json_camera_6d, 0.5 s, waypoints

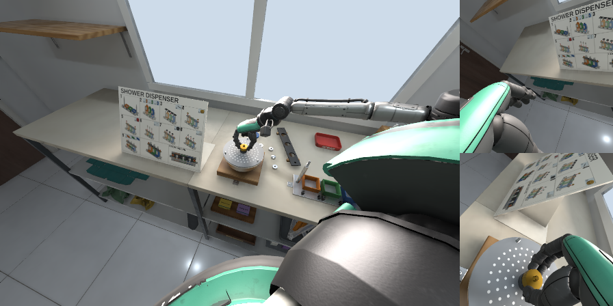R 58 -27 622, -1 68 73, -89 -34 30, 22, tips 16 28 124, 24 64 125, 6 66 126, -10 42 56, -22 41 51. L -363 17 202, -2 69 73, 53 62 -58, 96, tips 15 12 123, 21 -106 124, 4 -106 125, -13 -107 122, -28 -104 102. Base. Head -32 45. Camera 555, 2 -69 -72
{"right": {"position": [0.058, -0.027, 0.622], "rotation": [-0.451, 0.647, -0.615, -0.893, -0.337, 0.300], "gripper": 0.022, "thumb": [0.016, 0.028, 0.124], "index": [0.024, 0.064, 0.125], "middle": [0.006, 0.066, 0.126], "ring": [-0.010, 0.042, 0.056], "little": [-0.022, 0.041, 0.051]}, "left": {"position": [-0.363, 0.017, 0.202], "rotation": [0.849, -0.374, 0.374, 0.528, 0.622, -0.578], "gripper": 0.096, "thumb": [0.015, 0.012, 0.123], "index": [0.021, -0.106, 0.124], "middle": [0.004, -0.106, 0.125], "ring": [-0.013, -0.107, 0.122], "little": [-0.028, -0.104, 0.102]}, "base": [0.000, 0.000, 0.000], "head": [-0.557, 0.785]}

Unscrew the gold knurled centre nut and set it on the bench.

{"right": {"position": [0.060, -0.028, 0.623], "rotation": [0.439, 0.655, -0.615, -0.898, 0.311, -0.311], "gripper": 0.007, "thumb": [0.017, 0.048, 0.118], "index": [0.022, 0.055, 0.122], "middle": [0.005, 0.055, 0.121], "ring": [-0.011, 0.042, 0.056], "little": [-0.021, 0.041, 0.051]}, "left": {"position": [-0.363, 0.016, 0.202], "rotation": [0.849, -0.374, 0.374, 0.528, 0.622, -0.578], "gripper": 0.096, "thumb": [0.015, 0.012, 0.123], "index": [0.021, -0.106, 0.124], "middle": [0.004, -0.106, 0.125], "ring": [-0.013, -0.107, 0.122], "little": [-0.028, -0.104, 0.102]}, "base": [0.000, 0.000, 0.000], "head": [-0.557, 0.784]}
